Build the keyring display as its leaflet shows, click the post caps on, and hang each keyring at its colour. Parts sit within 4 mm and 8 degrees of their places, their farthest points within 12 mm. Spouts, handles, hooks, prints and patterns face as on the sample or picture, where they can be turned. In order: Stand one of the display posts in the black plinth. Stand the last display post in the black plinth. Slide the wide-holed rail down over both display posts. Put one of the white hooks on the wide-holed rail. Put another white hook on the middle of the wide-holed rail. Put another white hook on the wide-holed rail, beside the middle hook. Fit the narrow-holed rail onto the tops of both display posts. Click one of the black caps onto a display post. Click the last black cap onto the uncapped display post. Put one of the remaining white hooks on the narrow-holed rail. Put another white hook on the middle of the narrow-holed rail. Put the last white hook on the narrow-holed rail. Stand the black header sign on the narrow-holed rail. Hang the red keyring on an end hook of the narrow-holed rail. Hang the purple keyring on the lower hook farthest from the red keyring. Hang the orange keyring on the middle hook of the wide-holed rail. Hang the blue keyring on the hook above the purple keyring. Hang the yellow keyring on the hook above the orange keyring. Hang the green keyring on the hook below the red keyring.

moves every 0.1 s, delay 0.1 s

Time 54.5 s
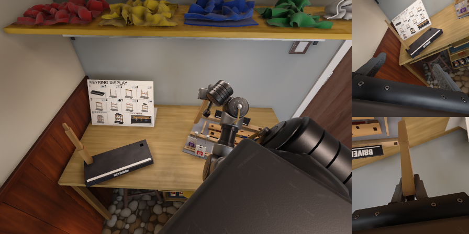C545 R532634420492567574401486502019e539638322 L424639261488530595571570487110e438626132 E455546

R422506504496487495500
R423504504494488494500
R423501503493488494500
R424498498492489493500
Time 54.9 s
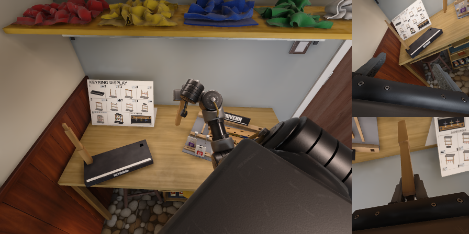C545 R502636420485571568401493486019e543634329 L424639261488530595571570487110e438626132 E455546

R426494490491490494500
R428490480491490495500
R432486468492491496500
R438485459494491497500
